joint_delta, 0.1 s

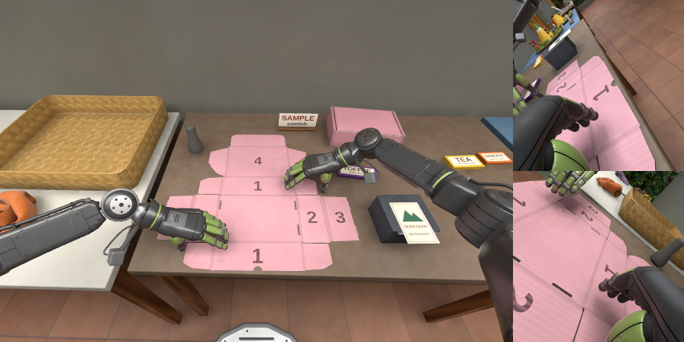R joints 62 36 -75 60 122 -65 -84, 532 -153 23, -1 21 -98, 0 98 21, 96, tips 15 -13 123, 21 106 124, 4 106 125, -13 107 122, -28 104 102. L joints 40 61 -66 112 104 -47 -62, 343 139 26, 0 -21 -98, 1 98 -21, 96, tips 15 12 123, 21 -106 124, 4 -106 125, -13 -107 122, -28 -104 102. Torso joints 428. Base. Head 0 49. Camera 102 1 594, 66 0 -75, 0 -100 0

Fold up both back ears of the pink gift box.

R497497500495498502494500t500501500 L498498499496498501497500 B500500500
